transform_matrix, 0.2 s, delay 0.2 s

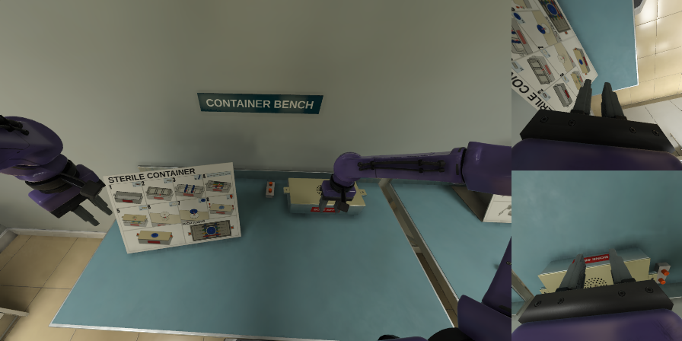R 489 -306 952, 0 0 -100, 13 99 0, 44. L 405 348 1137, 0 0 -100, -82 57 0, 22. Base. Camera 131 -7 1538, 69 -6 -72, -9 -100 0
right matrix: -0.992 0.126 0.002 0.489 0.126 0.992 0.001 -0.306 -0.002 0.001 -1.000 0.952; gripper: 0.044
left matrix: -0.566 -0.824 0.000 0.405 -0.824 0.566 -0.001 0.348 0.001 -0.001 -1.000 1.137; gripper: 0.022
base: 0.000 0.000 0.000

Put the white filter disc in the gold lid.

right matrix: -0.992 0.126 0.000 0.488 0.126 0.992 0.000 -0.307 0.000 0.000 -1.000 0.952
left matrix: -0.567 -0.824 0.001 0.405 -0.824 0.567 -0.001 0.347 0.001 -0.001 -1.000 1.138
base: 0.013 0.000 -0.045
